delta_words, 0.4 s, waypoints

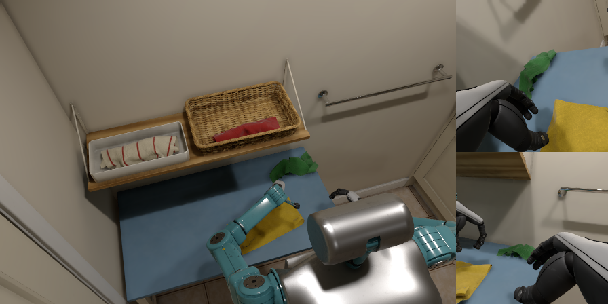R 406 1297 717, -69 70 21, -12 -39 92, 44, tips 15 17 125, 21 76 125, 4 77 126. L 173 1311 755, 0 100 0, -17 0 -98, 35, tips 15 -22 125, 21 -72 126, 4 -72 126. Base. Camera 1386, -3 79 61, 100 3 0

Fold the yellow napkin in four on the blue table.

R right 9 up 7 away 6 tipnear 9 ccw 3 tipleft 5 open 7t500497500i500503500m500503500 L right 28 down 14 away 25 tipaway 0t500500500i500500500m500500500 B500500500
